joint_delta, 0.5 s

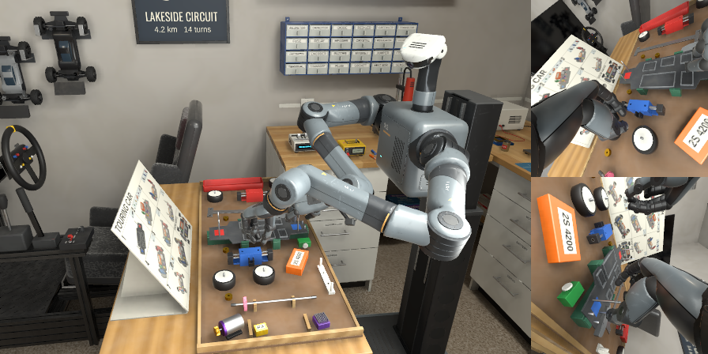R joints 95 8 -96 103 56 -115 95, 449 89 105, 14 -65 -74, 99 10 9, 30, tips 17 14 123, 26 78 124, 6 43 75, -13 40 67. L joints 32 69 -25 112 80 -65 -4, 586 248 136, 0 0 -100, -73 68 0, 8, tips 17 -35 123, 25 -59 124, 6 -59 124, -13 -40 67. Torso joints 658. Base. Camera 670 1166 737, -10 -91 -41, -99 10 1

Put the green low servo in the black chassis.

R515347437318605507560499t500500500i500500500m500500500r500500500 L499500501500501501500501t500501500i500500500m500500500r500500500 B500500500
